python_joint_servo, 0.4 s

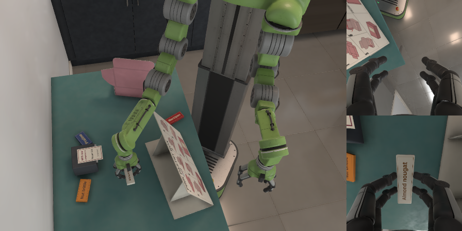R joints -2 19 30 41 35 -108 -98, 592 -177 104, 0 0 -100, -70 71 0, 30, tips 19 -21 146, 18 25 146, -18 24 146, -18 -23 146. L joints 18 -9 88 36 66 -155 -27, 500 329 323, 0 0 -100, -25 97 0, 75, tips 19 45 147, 18 -46 147, -18 -46 147, -18 46 147. Torso joints 832. Base. Camera 1125 255 1428, -55 -24 -80, -45 89 4
right.servo_j([-0.041, 0.328, 0.522, 0.712, 0.604, -1.893, -1.704])
right.gripper.move(0.030)
right.move_thumb(0.019, -0.021, 0.146)
right.move_index(0.018, 0.025, 0.146)
right.move_middle(-0.018, 0.024, 0.146)
right.move_ring(-0.018, -0.023, 0.146)
left.servo_j([0.307, -0.153, 1.541, 0.628, 1.154, -2.700, -0.474])
left.gripper.move(0.075)
left.move_thumb(0.019, 0.045, 0.147)
left.move_index(0.018, -0.046, 0.147)
left.move_middle(-0.018, -0.046, 0.147)
left.move_ring(-0.018, 0.046, 0.147)
torso.move(0.832)
base.move(0.000, 0.000, 0.000)

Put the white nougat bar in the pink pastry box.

right.servo_j([-0.043, 0.277, 0.643, 0.741, 0.680, -2.038, -1.627])
right.gripper.move(0.016)
right.move_thumb(0.019, -0.014, 0.144)
right.move_index(0.018, 0.014, 0.144)
right.move_middle(-0.018, 0.014, 0.144)
right.move_ring(-0.018, -0.014, 0.144)
left.servo_j([0.308, -0.158, 1.543, 0.630, 1.155, -2.701, -0.475])
left.move_thumb(0.019, 0.046, 0.147)
